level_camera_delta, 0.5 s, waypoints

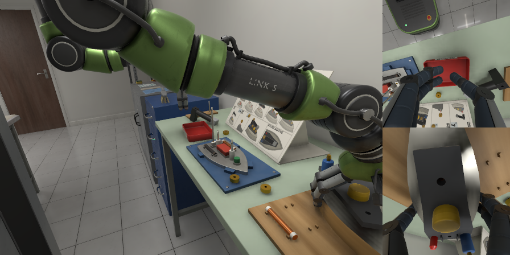R 301 307 335, 10 95 29, -95 0 32, 101, tips 0 -59 145, 12 59 147, -12 60 146. L -49 207 833, 0 100 0, -1 0 100, 12, tips 0 15 145, 12 -14 147, -12 -14 147. Base. Camera 344, -3 35 94, 100 8 0

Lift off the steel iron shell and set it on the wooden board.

R500500500500500500520t500487500i500511500m500510500 L530530380500500500501t500499500i500500500m500500500 B500500500
